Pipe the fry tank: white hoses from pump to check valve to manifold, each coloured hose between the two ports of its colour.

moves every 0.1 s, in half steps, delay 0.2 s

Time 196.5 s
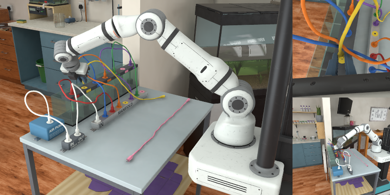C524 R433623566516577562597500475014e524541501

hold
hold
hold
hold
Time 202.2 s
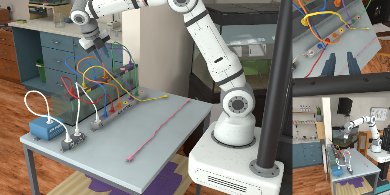C524 R465591553528587541573453549026e553517496

R616542540482472470500
R612546542480474469500
R608550543480474469500
R604554543480474469500
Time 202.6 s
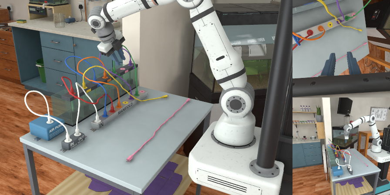C524 R481599565535586537554449567026e558515501

R600556540480474469500
R598558540480474467500
R594564542480474467500
R592568539478474469500
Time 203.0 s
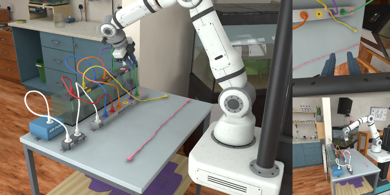C524 R495609577543584533532452581026e558517507

R588572537478474469500
R588574537478472469500
R584580534476472467500
R583582530476474467500
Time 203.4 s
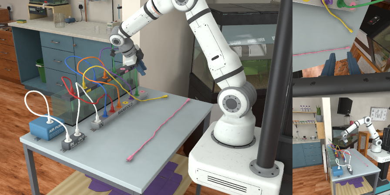C524 R506620590551580532508459591026e555522516

R581586528476474467500
R580586524474474467500
R576584521474474467500
R574582517474474469500
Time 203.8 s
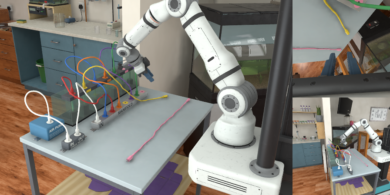C524 R516634602559574532485471594026e550529526

R571578513474474469500
R569574508474474469500
R564572506476476469500
R562570501477478473500
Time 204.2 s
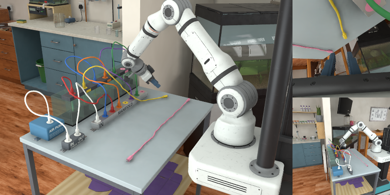C524 R524646611565568534464488593026e547538535

R559564495482486480500
R556554487488492484500
R547540477
hold
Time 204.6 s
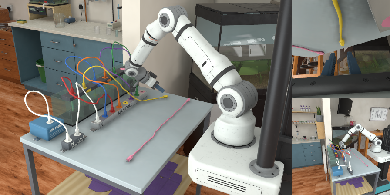C524 R529655618568564536452501588026e545545542

hold
hold
hold
hold
R537520464
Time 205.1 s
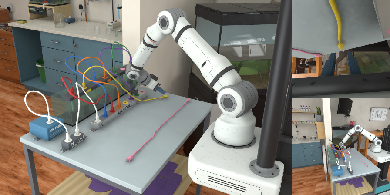C524 R530657619568564537452501588026e545545542

hold
hold
R536520466
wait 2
R542532469
R548542474493498491500
R551550476
R551546476
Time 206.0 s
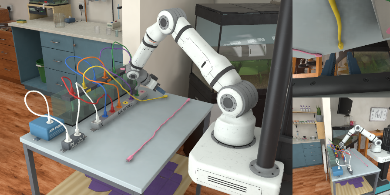C524 R530658619568564537452501588026e545546543

R548542474493500493500
R544536473
R540528471
hold
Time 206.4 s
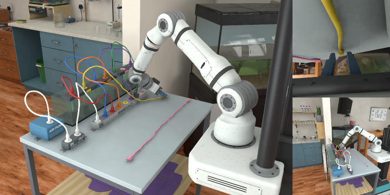C524 R533664620567564537451500587026e545549545

hold
R534518468493500491474
hold
hold
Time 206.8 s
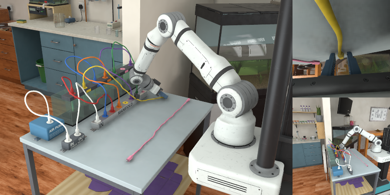C524 R533664621567564538451500587026e544549546

R536518466
hold
hold
hold
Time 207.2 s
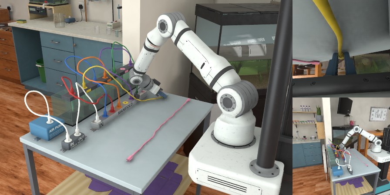C524 R533665621568563538451500587013e544549546

hold
R535492464
R531464461491500495500
R524442453485502504500
R519440444480504516500
R512452437475506523500
